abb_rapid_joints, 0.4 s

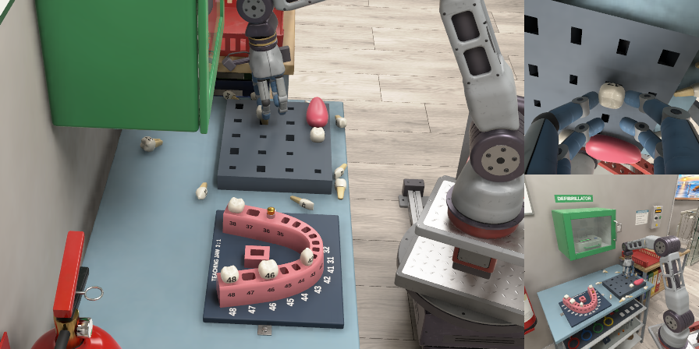R joints 76 18 96 1 75 67, 441 -476 73, -2 15 -99, -81 -59 -7, 28, tips 18 -21 147, 18 22 147, -18 18 145, -18 -18 145. Torso joints 166. Base. Camera 1925 143 1100, -73 -32 -60, -41 91 3
MoveAbsJ [75.9,18.1,95.7,0.9,74.9,67.4], vmax, fine, tool0;
g_MoveTo 27.7;
Set_thumb [18.2,-21.4,146.7];
Set_index [18.4,22.2,146.7];
Set_middle [-18.4,17.6,145.4];
Set_ring [-18.4,-17.7,145.4];
Set_torso [165.5];
Set_base [0.0,0.0,0.0];

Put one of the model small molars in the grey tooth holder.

MoveAbsJ [75.9,18.5,97.3,0.7,73.2,67.2], vmax, fine, tool0;
g_MoveTo 29.3;
Set_thumb [18.2,-22.4,146.7];
Set_index [18.4,23.2,146.7];
Set_middle [-18.4,17.4,145.3];
Set_ring [-18.4,-18.4,145.4];
